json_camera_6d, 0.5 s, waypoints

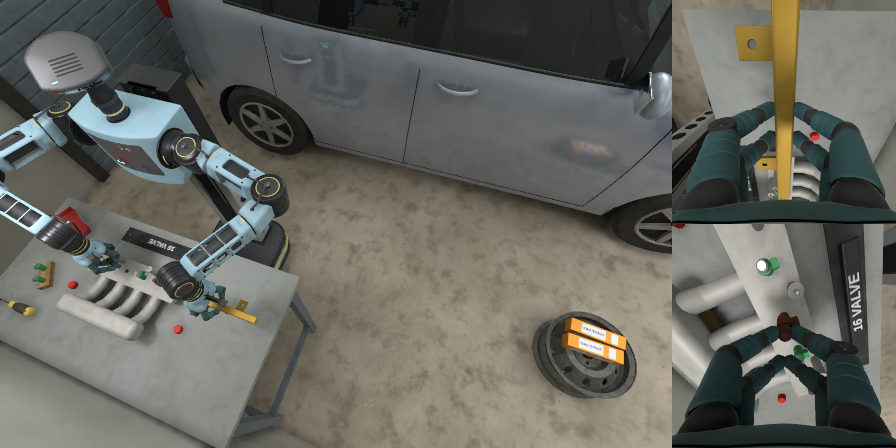R -753 132 1103, 6 47 88, 65 -69 32, 8, tips 18 -11 131, 19 14 131, -19 7 130, -19 -5 130. L -357 233 962, 6 47 88, -35 84 -42, 13, tips 19 15 130, 19 -14 131, -19 -14 131, -19 15 131. Base. Camera 1950, -6 -47 -88
{"right": {"position": [-0.753, 0.132, 1.103], "rotation": [-0.759, -0.550, 0.348, 0.647, -0.691, 0.322], "gripper": 0.008, "thumb": [0.018, -0.011, 0.131], "index": [0.019, 0.014, 0.131], "middle": [-0.019, 0.007, 0.130], "ring": [-0.019, -0.005, 0.130]}, "left": {"position": [-0.357, 0.233, 0.962], "rotation": [0.935, 0.283, -0.214, -0.350, 0.838, -0.419], "gripper": 0.013, "thumb": [0.019, 0.015, 0.130], "index": [0.019, -0.014, 0.131], "middle": [-0.019, -0.014, 0.131], "ring": [-0.019, 0.015, 0.131]}, "base": [0.000, 0.000, 0.000]}

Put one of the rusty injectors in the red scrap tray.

{"right": {"position": [-0.869, 0.043, 1.074], "rotation": [-0.760, -0.550, 0.346, 0.647, -0.692, 0.321], "gripper": 0.000, "thumb": [0.018, -0.002, 0.127], "index": [0.019, -0.001, 0.126], "middle": [-0.019, -0.005, 0.125], "ring": [-0.019, 0.007, 0.125]}, "left": {"position": [-0.357, 0.232, 0.961], "rotation": [0.935, 0.282, -0.217, -0.350, 0.838, -0.419], "gripper": 0.000, "thumb": [0.019, -0.008, 0.119], "index": [0.019, 0.022, 0.106], "middle": [-0.019, 0.022, 0.107], "ring": [-0.019, -0.021, 0.107]}, "base": [0.000, 0.000, 0.000]}
